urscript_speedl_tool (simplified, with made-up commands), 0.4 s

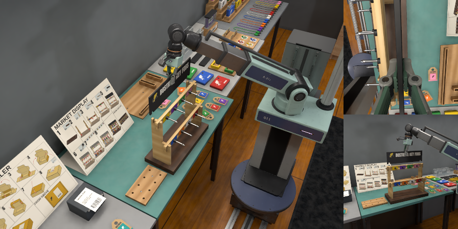R 0 959 1251, -10 98 -18, -85 1 52, 5. Base. Camera 2148, 0 68 73, 100 0 0

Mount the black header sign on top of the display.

speedl(in_tool([0.014, -0.022, 0.024, 0.00, 0.00, 0.00]), a=5)
rq_move(255)
set_base([0.000, 0.000, 0.000])
